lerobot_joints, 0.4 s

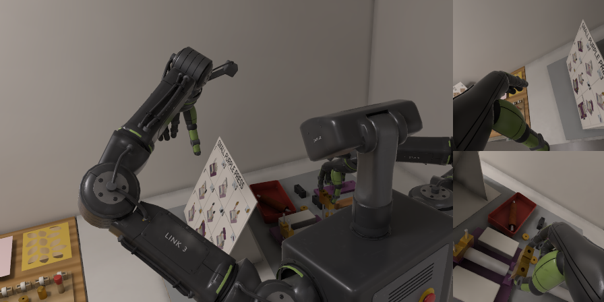R joints 92 86 -90 128 -116 63 -113, 430 -322 159, 5 21 -98, 97 -24 0, 33, tips 15 13 124, 15 79 125, 6 45 63, -10 43 56, -22 42 51. L joints 134 32 -86 91 96 -97 59, 456 117 469, 0 0 -100, -100 0 0, 96, tips 15 12 123, 21 -106 124, 4 -106 125, -13 -107 122, -28 -104 102. Torso joints 440. Base. Camera -400 550 912, 75 -48 -45, -57 -82 -8
{"right_j1.pos": 91.6, "right_j2.pos": 85.6, "right_j3.pos": -89.7, "right_j4.pos": 128.3, "right_j5.pos": -116.1, "right_j6.pos": 62.8, "right_j7.pos": -112.5, "right_grip.pos": 35, "right_thumb_x.pos": 14.8, "right_thumb_y.pos": 13.5, "right_thumb_z.pos": 124.1, "right_index_x.pos": 14.7, "right_index_y.pos": 79.1, "right_index_z.pos": 125.4, "right_middle_x.pos": 6.4, "right_middle_y.pos": 44.8, "right_middle_z.pos": 63.1, "right_ring_x.pos": -10.1, "right_ring_y.pos": 43.3, "right_ring_z.pos": 55.5, "right_little_x.pos": -22.0, "right_little_y.pos": 41.9, "right_little_z.pos": 51.1, "left_j1.pos": 134.1, "left_j2.pos": 32.3, "left_j3.pos": -86.4, "left_j4.pos": 90.5, "left_j5.pos": 96.2, "left_j6.pos": -97.4, "left_j7.pos": 58.8, "left_grip.pos": 100, "left_thumb_x.pos": 15.0, "left_thumb_y.pos": 12.0, "left_thumb_z.pos": 123.1, "left_index_x.pos": 21.1, "left_index_y.pos": -105.6, "left_index_z.pos": 124.2, "left_middle_x.pos": 4.0, "left_middle_y.pos": -106.2, "left_middle_z.pos": 125.3, "left_ring_x.pos": -12.5, "left_ring_y.pos": -106.9, "left_ring_z.pos": 121.5, "left_little_x.pos": -28.1, "left_little_y.pos": -104.4, "left_little_z.pos": 102.2, "t1.pos": 439.8, "forward.pos": 0.0, "left.pos": 0.0, "turn_left.pos": 0.0}

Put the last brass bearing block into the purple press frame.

{"right_j1.pos": 90.9, "right_j2.pos": 85.7, "right_j3.pos": -90.0, "right_j4.pos": 128.3, "right_j5.pos": -117.0, "right_j6.pos": 62.2, "right_j7.pos": -112.1, "right_grip.pos": 19, "right_thumb_x.pos": 14.8, "right_thumb_y.pos": 28.5, "right_thumb_z.pos": 122.1, "right_index_x.pos": 16.2, "right_index_y.pos": 64.6, "right_index_z.pos": 123.5, "right_middle_x.pos": 6.4, "right_middle_y.pos": 44.9, "right_middle_z.pos": 63.0, "right_ring_x.pos": -10.4, "right_ring_y.pos": 42.8, "right_ring_z.pos": 55.6, "right_little_x.pos": -21.4, "right_little_y.pos": 41.2, "right_little_z.pos": 51.2, "left_j1.pos": 134.1, "left_j2.pos": 32.3, "left_j3.pos": -86.4, "left_j4.pos": 90.6, "left_j5.pos": 96.2, "left_j6.pos": -97.4, "left_j7.pos": 58.8, "left_grip.pos": 100, "left_thumb_x.pos": 15.0, "left_thumb_y.pos": 12.0, "left_thumb_z.pos": 123.1, "left_index_x.pos": 21.1, "left_index_y.pos": -105.6, "left_index_z.pos": 124.2, "left_middle_x.pos": 4.0, "left_middle_y.pos": -106.2, "left_middle_z.pos": 125.3, "left_ring_x.pos": -12.5, "left_ring_y.pos": -106.9, "left_ring_z.pos": 121.5, "left_little_x.pos": -28.1, "left_little_y.pos": -104.4, "left_little_z.pos": 102.2, "t1.pos": 439.9, "forward.pos": -0.1, "left.pos": 0.1, "turn_left.pos": 0.0}
